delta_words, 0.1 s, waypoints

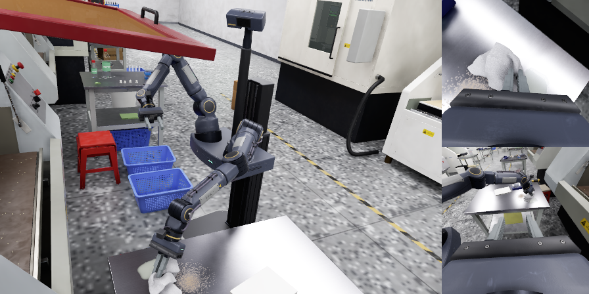R -248 595 1410, 41 34 -84, -90 0 -44, 46. L -135 878 819, -28 84 -47, -87 0 50, 8. Camera 1686, 4 43 90, 100 -9 0

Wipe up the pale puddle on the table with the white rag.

R right 0 cw 1 tipleft 1 L down 1 tipaway 0 close 3
